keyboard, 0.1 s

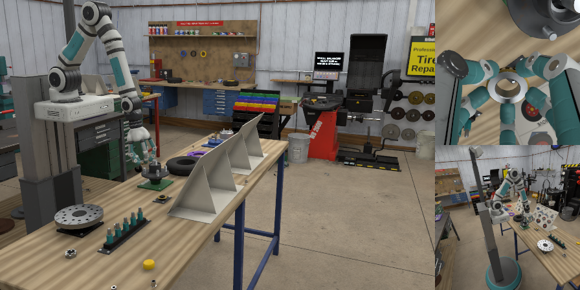R -327 507 1562, 18 98 -8, 88 -20 -43, 41, tips 0 -28 146, 27 -9 147, 17 23 146, -17 23 146, -27 -9 147. Base. Camera 670, 0 27 96, 100 -1 0

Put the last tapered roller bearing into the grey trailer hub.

> d8 r6 w21 i1 q2 j2 x15
